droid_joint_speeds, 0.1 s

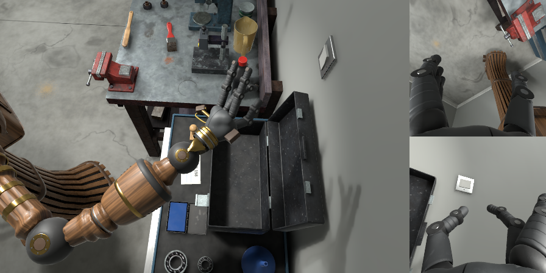R joints 9 80 86 -1 3 58, 677 -648 452, 99 -2 15, -13 38 91, 35, tips 0 -28 145, 23 103 129, 0 25 146, -23 103 129. L joints -7 143 118 -42 61 -71, 436 370 337, 0 0 -100, 0 -100 0, 126, tips 0 76 145, 23 -74 147, 0 -74 147, -23 -74 147. Torso joints 879. Camera 332 -849 1004, 29 33 -90, 75 -66 0

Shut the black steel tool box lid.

[0.19, -0.25, 0.02, 0.27, -0.84, -0.18, 0.72, 0.000, 0.000, 0.000, 0.000, 0.000, 0.000, 0.000, 0.000, 0.000, 0.000, 0.000, 0.000, 0.05, 0.04, -0.03, 0.07, 0.05, -0.05, 0.00, 0.000, 0.000, 0.000, 0.000, 0.000, 0.000, 0.000, 0.000, 0.000, 0.000, 0.000, 0.000, -0.029]
